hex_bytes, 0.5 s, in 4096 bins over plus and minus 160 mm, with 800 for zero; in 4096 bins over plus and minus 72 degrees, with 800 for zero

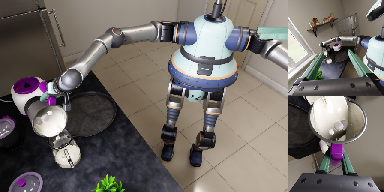R -406 630 622, -68 69 25, -71 -52 -48, 27. L 376 329 617, -93 17 33, 36 26 89, 80. Camera 956, 0 70 71, 100 0 0

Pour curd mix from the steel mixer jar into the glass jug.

80580A7F27F67F27FBFF3800800800800800800000
